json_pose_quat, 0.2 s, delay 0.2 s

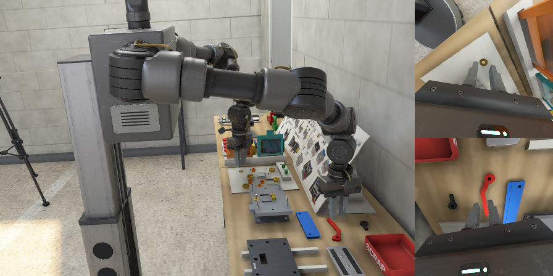R 589 -97 49, 0 0 -100, -98 -19 0, 19. L 344 360 38, 0 0 -100, 70 71 0, 26. Base. Camera 232 -1069 637, -1 95 -32, 100 -1 -6
{"right": {"position": [0.589, -0.097, 0.049], "rotation": [0.000, 0.771, -0.637, -0.002], "gripper": 0.019}, "left": {"position": [0.344, 0.360, 0.038], "rotation": [0.000, -0.380, -0.925, 0.002], "gripper": 0.026}, "base": [0.000, 0.000, 0.000]}

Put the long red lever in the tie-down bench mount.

{"right": {"position": [0.589, -0.098, 0.037], "rotation": [0.001, 0.765, -0.644, -0.002]}, "left": {"position": [0.344, 0.360, 0.037]}}
